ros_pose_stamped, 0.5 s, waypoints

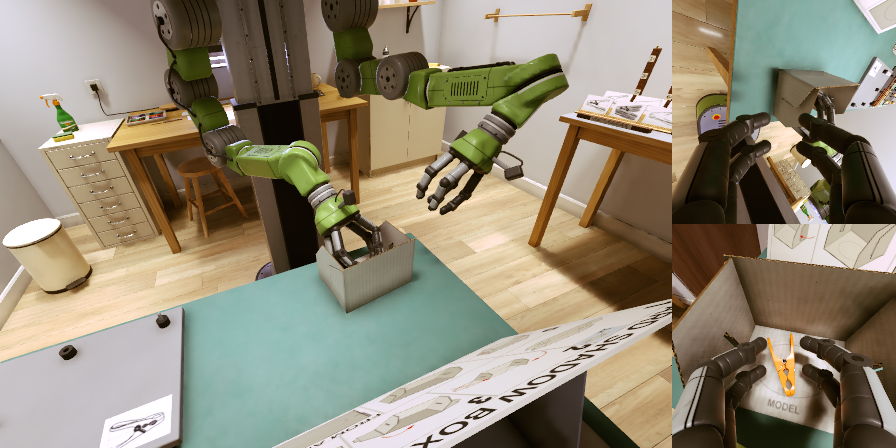R 540 13 40, 69 27 -67, 36 -93 0, 36, tips 18 -26 146, 18 26 146, -18 29 147, -18 -30 147. L 544 161 147, -12 -61 -79, 26 -78 56, 30, tips 18 23 147, 18 -23 146, -18 -23 147, -18 23 146. Base. Camera 975 -194 467, -78 27 -56, 37 93 -7
right_pose: {position: {x: 0.5397, y: 0.0130, z: 0.0400}, orientation: {x: -0.898, y: -0.169, z: -0.399, w: 0.075}}
right_gripper: {position: 0.0356}
right_thumb: {thumb_x: 0.0183, thumb_y: -0.0260, thumb_z: 0.1465}
right_index: {index_x: 0.0184, index_y: 0.0256, index_z: 0.1462}
right_middle: {middle_x: -0.0184, middle_y: 0.0293, middle_z: 0.1470}
right_ring: {ring_x: -0.0184, ring_y: -0.0297, ring_z: 0.1472}
left_pose: {position: {x: 0.5443, y: 0.1611, z: 0.1470}, orientation: {x: 0.939, y: 0.104, z: -0.100, w: 0.312}}
left_gripper: {position: 0.0301}
left_thumb: {thumb_x: 0.0185, thumb_y: 0.0232, thumb_z: 0.1467}
left_index: {index_x: 0.0184, index_y: -0.0228, index_z: 0.1465}
left_middle: {middle_x: -0.0184, middle_y: -0.0227, middle_z: 0.1466}
left_ring: {ring_x: -0.0184, ring_y: 0.0229, ring_z: 0.1463}
base: {forward: 0.0000, left: 0.0000, turn_left: 0.000}

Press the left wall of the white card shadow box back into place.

right_pose: {position: {x: 0.5262, y: -0.0012, z: 0.1306}, orientation: {x: -0.907, y: -0.170, z: -0.377, w: 0.073}}
right_gripper: {position: 0.0360}
right_thumb: {thumb_x: 0.0183, thumb_y: -0.0252, thumb_z: 0.1461}
right_index: {index_x: 0.0184, index_y: 0.0261, index_z: 0.1459}
right_middle: {middle_x: -0.0184, middle_y: 0.0263, middle_z: 0.1460}
right_ring: {ring_x: -0.0184, ring_y: -0.0256, ring_z: 0.1469}
left_pose: {position: {x: 0.5437, y: 0.1610, z: 0.1473}, orientation: {x: 0.939, y: 0.103, z: -0.100, w: 0.312}}
left_gripper: {position: 0.0299}
left_index: {index_x: 0.0184, index_y: -0.0229, index_z: 0.1464}
left_middle: {middle_x: -0.0184, middle_y: -0.0228, middle_z: 0.1466}
left_ring: {ring_x: -0.0184, ring_y: 0.0231, ring_z: 0.1463}
